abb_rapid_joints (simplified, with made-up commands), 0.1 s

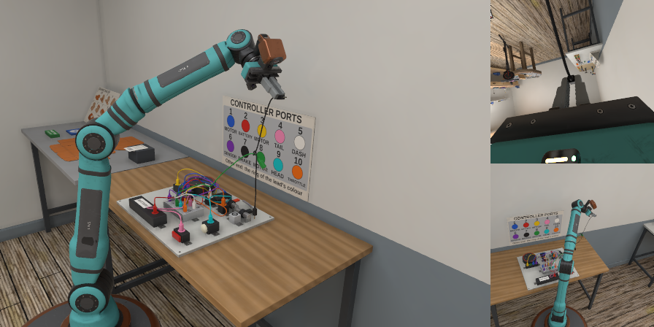R joints 41 3 59 -49 85 52, 428 -542 553, -20 -82 -54, 97 -24 0, 12. Base. Camera -463 -1189 725, 72 61 -33, 66 -75 3
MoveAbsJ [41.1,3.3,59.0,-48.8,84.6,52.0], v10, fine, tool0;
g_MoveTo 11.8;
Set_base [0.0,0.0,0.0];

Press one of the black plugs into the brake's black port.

g_MoveTo 0.0;
Set_base [-0.1,-0.1,0.0];
